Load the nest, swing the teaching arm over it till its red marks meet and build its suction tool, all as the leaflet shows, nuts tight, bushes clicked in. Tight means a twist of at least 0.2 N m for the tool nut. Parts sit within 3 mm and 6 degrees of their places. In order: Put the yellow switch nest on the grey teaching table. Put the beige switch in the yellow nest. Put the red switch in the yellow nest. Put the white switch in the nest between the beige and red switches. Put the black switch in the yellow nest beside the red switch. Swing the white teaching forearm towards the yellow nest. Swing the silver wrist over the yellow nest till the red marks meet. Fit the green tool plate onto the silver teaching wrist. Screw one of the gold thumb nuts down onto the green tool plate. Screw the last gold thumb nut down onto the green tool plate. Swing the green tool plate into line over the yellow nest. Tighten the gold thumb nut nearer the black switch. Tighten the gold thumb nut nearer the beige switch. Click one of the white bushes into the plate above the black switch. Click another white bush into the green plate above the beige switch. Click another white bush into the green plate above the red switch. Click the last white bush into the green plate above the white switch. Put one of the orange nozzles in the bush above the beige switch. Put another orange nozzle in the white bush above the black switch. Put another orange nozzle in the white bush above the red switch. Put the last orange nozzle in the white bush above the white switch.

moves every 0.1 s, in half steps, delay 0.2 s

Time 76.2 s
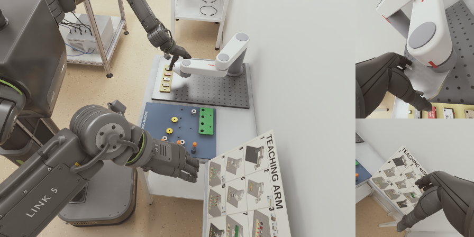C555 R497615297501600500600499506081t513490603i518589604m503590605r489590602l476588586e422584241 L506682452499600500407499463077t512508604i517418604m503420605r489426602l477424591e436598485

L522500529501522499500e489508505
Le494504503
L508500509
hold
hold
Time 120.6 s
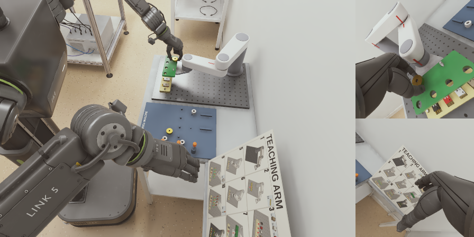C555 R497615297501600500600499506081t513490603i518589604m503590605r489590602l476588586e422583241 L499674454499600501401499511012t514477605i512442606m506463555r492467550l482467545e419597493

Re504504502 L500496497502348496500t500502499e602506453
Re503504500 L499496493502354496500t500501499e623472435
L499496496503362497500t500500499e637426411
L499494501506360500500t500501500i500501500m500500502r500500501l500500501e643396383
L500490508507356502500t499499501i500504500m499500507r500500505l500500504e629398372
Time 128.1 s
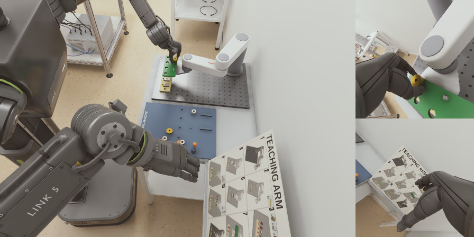C555 R497615297501600500600499505081t513490603i518589604m503590605r489590602l476588586e422583241 L499675453499600497449497414013t513478604i513441605m506464555r492466550l482466545e441594482

L497494503504476499500t500491498i501508498m500499503r500499502l500500502e528466460
L496496501503552500500t501488497i501511497m500500497r500500498l501500498
L496498501501608501500m500500497e455486543
L497498500499640501500t501487497i501509498m500500497r500500498l501499498e413516588
L496498498499654501500m500500497r500500498l500500498e378550613
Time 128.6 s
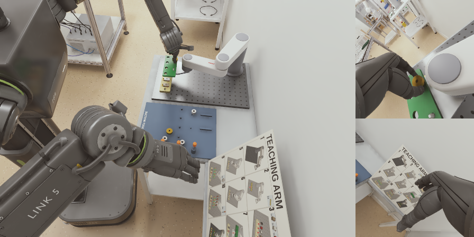C555 R497615297501600500600499506081t513490603i518589604m503590605r489590602l476588586e422583241 L499674454500600500492500400011t512477604i513444605m506463559r492466553l482467548e454582468

L499498501499658499500r500500498e351578617
L498496504500660497500t499489497i502510497m500500497r500500498l500500498e342588601
L501496507500656497500e362574573
L501494507500640494500t500493498i502508498
L501496507499592493500t500498500i500502500m500500501l500500501e440526524
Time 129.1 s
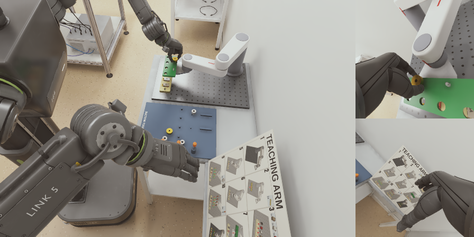C555 R497615297501600500600499506081t513490603i518589604m503590605r489590602l476588586e422583241 L499675453497600499411497455009t513475604i512443605m506464555r492467550l482467545e432591488

L500496506499532493500t500501500i499499500r500500501
L500496503500460494500i499498500
L499496501500402497500t500501499i500497500
L499498499500364497500t500501500
L497496497502348496500t500501500
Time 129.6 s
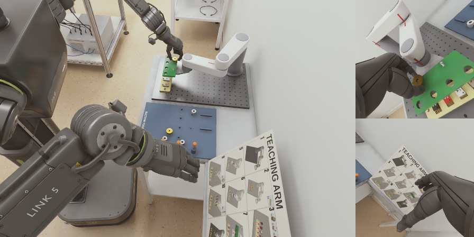C555 R497615297501600500600499506081t513490603i518589604m503590605r489590602l476588586e422583241 L499674454499600500400499505012t514478605i512442605m506464555r492466550l482467545e419597493

L499496496502352496500i500501500e616490445
Re501496501 L497496494503360497500e633440420
L499494499504360499500e643402392
L500492506507354502500t499500500i500499500m500500503r500500502l500501502e636398373
L500490508508380500500t500498500i501502500m499500507r500500505l500501505e600422391
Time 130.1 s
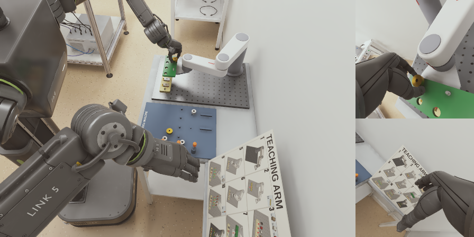C555 R497615297501600500600499506081t513490603i518589604m503590605r489590602l476588586e422583241 L499675454499600498431498427014t513479604i512441605m506464555r492466550l482467545e437597485

L500492506507428499500t500494499i501506499m500500505r500500504l501500503e560454426
L499496501504502499500t501489498i502510498m500499500r500499499l501499499e516470474
L497498503501570501500t501489497i501510498m500500497r500500497e480478516
L496498501500620503500t501488497i501510498e442492558
L494498500499646501500m500500497r500500498l500500498e403522595
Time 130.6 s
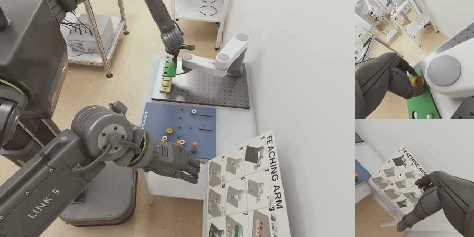C555 R497615297501600500600499506081t513490603i518589604m503590605r489590602l476588586e422583241 L499674454501600500499500400011t513477604i513443605m506464560r492466554l482467549e454583468

L496498498499656501500r500500498e366558617
L497498503499660499500t499488497m500500497r500500498l500500498e347580612
L498496507500658497500t499490497r500500498e348586593
L500494508500654497500e371566565
L500494508500628494500t500495499i501506499
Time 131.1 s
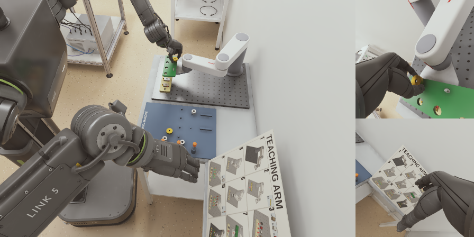C555 R497615297501600500600499506081t513490603i518589604m503590605r489590602l476588586e421583241 L499675453497600499419497441010t514475604i513443605m505463555r492466550l482467545e436588485

L500496508500576492500t500499500i500501500m500500501r500500501l500500501
Re501496501 L500498506499510493500t500501500i500499500e477522508
L498498504499440496500t499501500i500498500
L500496503500388497500i500498500
L500496500500356497500e579514469
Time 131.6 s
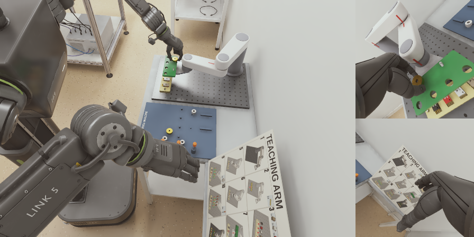C555 R497615297501600500600499506081t513490603i518589604m503590605r489590602l476588586e422583241 L499674454499600501401498511012t516477605i513443605m505464555r492466549l482467545e419597493

L499496499502348496500e601504456
Re500498500 L497496494503354497500i500501500e623470435
L499496496504362499500e639424409
L500494503506360500500t500501500m500500501e643396383
L501490507508356500500t499498500m500500507r500500506l500501505e628402373
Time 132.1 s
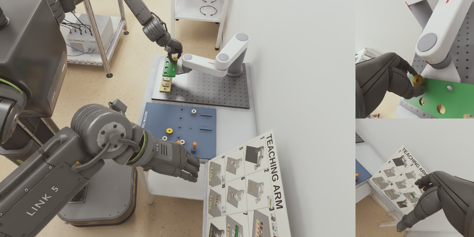C555 R497615297501600500600499506081t513490603i518589604m503590605r489590602l476588586e422583241 L499675454499600498422498437014t514479605i513441605m505464555r492466550l482466545e433599487

L497492508507392499500t499496499i500505499r500500505l500501504e587432400
L498494504507448499500t499491498i500509498m500500503r500499502l500500502
L497496503503524500500t500488497i501512497m500500497r500500498l501500498
L496496501501588501500m500500497
L496496501499630501500t501488497m500500497r500500498l501499498e429498570
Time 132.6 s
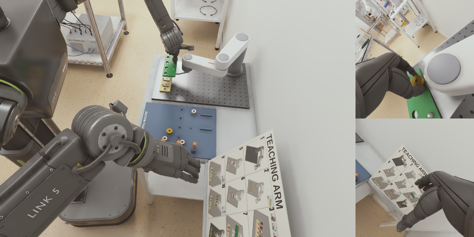C555 R497615297501600500600499506081t513490603i518589604m503590605r489590602l476588586e421583241 L499675453500600500500500400011t513477604i513443605m505464561r492466554l482467549e454583468

L494498500499650501500t501487497m500500497r500500498l500500498e391534603
Re507502502 L497498500499658499500r500500498e357568617
L497496503499660499500m500500497r500500498l500500498e342588609
L500494506500658497500e354580584
L501494507502652496500t500491497r500500498e386558554
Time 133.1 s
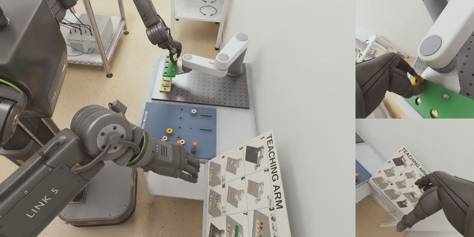C555 R497615297501600500600499506081t513490603i518589604m503590605r489590602l476588586e421583241 L499675453498600499429498430009t514476604i513443605m506464556r492466551l482467546e440586482

L501494507500614492500t500496499i501505499r500500499
L500496506500560492500t500501500i500499500m500500501r500500501l500500501
Re500498500 L500496503500486494500e487522504
L500496503500420497500t499501500i500498500
L499498501499374499500t499501500i500497500
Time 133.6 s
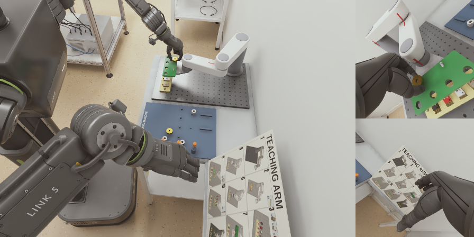C555 R497615297501600500600499506081t513490603i518589604m503590605r489590602l476588586e422583241 L499674454499600501401499511011t515477605i513443605m506464554r492466549l482467545e420596493

L499498499500352494500i500498500e590508464
L497496497503350494500e609500449
Re499498499 L499494496503358497500i500501500e628454428
L500492497504362499500e640414403
L500494503506358500500t500502500m500500502r500500502l500500501e642394376
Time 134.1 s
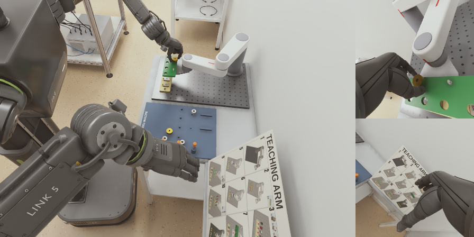C555 R497615297501600500600499506081t513490603i518589604m503590605r489590602l476588586e422583241 L499675454499600499420498440015t513479605i512440605m506464555r492466550l482467545e430600489

L498494507507364499500m500500503e617414380
L498494507507400499500l500500501
Ll500500501e541474447
L498494504503476500500m500500502r500500501l500500501
L497496503t499500500m500500503r500500502l500500501
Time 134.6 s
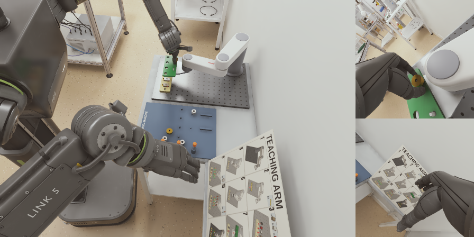C555 R497615297501600500600499506081t513490603i518589604m503590605r489590602l476588586e422583241 L499675453500600499498499400016t513480605i513441605m506464558r492466552l482467546e453585470

Lm500500502l500500501
Lm500500502r499500502l500500502
Lt500498500m500499502r499500502l500500503
L499500501500506500500
L497500500499512501500t501494499i501505500r500499500l501500500
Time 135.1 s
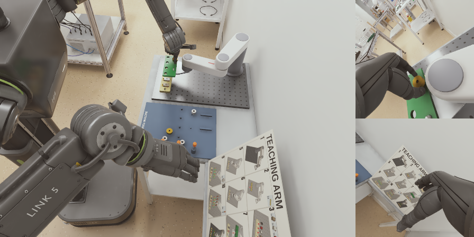C555 R497615297501600500600499506081t513490603i518589604m503590605r489590602l476588586e422583241 L499674454500600500508500400016t513481605i513441605m506464560r492467554l482467548e455583467

L497500500499548501500t501489497i501509498m500500498r500500498l500500498
L499500499499592501500t501487496i502511497m500500497l501500498
L496500498499628501500t500489497i501510497r500500498l501500498e435494568
L496498498497648500500t500488497m500500497r500500498l501500498e400526595
L496498498497658500500r500500498e363562617
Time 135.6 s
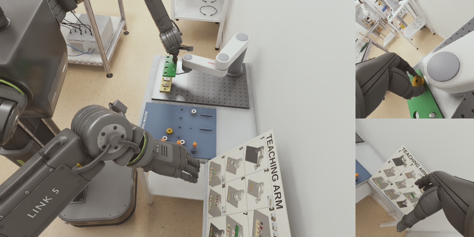C555 R497615297501600500600499506081t513490603i518589604m503590605r489590602l476588586e421583241 L499675454499600500486500401011t514477604i513444605m506463560r491466554l482467549e453582469

L497498503497660497500i501510498m500500497r500500498l500500498e345584612
L500496506499658496500t500490498r500500498l500500498e351582590
L500496508500654494500e380562559
L501496507502622493500t500495499i501506499
L500496506500572492500t500499500i500499500m500500501r500500501l500500501
